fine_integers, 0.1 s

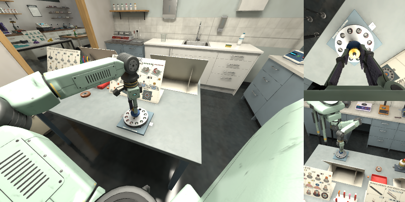R 611 -196 103, 0 0 -100, 99 -16 0, 28. Base. Head -34 40. Camera 226 -48 492, 63 -43 -64, -56 -83 0
61085,-19605,10345,-23915,-20331,-24,2805,0,0,0,-6001,7004

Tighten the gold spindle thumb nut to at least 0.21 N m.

61161,-19613,10352,-23960,-20305,-29,0,8,3,2,-5996,7003
